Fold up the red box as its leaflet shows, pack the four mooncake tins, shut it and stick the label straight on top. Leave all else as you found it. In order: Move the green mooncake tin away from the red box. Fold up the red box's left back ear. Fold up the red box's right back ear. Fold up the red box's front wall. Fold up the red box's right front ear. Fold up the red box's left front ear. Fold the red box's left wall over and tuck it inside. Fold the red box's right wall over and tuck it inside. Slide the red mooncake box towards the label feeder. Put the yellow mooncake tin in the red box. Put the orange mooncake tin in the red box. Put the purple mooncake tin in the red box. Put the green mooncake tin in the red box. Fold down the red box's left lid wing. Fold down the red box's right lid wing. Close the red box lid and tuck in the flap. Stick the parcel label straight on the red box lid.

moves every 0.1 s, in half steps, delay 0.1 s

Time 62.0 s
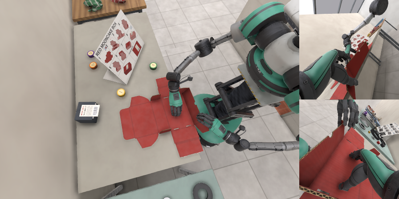C566 R536709333497600496523496403096t516489622i521604625m504604625r487605621l472602603e583672420 L573701305440568542543572445075t515495626i521406626m504404626r488404621l473406607e694679271

L447492454508520478500t502464492i500520499m500512499
L434482467507526482500t499513498i500500498r500510500l499505501
Rt502506502 L430474487504534488500t497536500i500487498m500498500r500504500l500503501
L436474509502538494500t497548499i500482499m500492500r500498500l500499500
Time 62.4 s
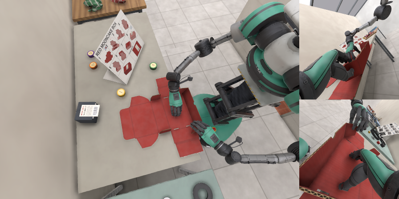C566 R536709332497600496523496403096t516488622i521604625m504604625r487605621l472602603e583672420 L563699297458573554544569442037t517472623i521423626m504416625r488412621l472410608e677678258

L445476533498540499500t498535496l501498499
L454482550500540500500t499521495m500495500l500497499
L467490563500540500500t499509497
L480498572500540500500t499500499
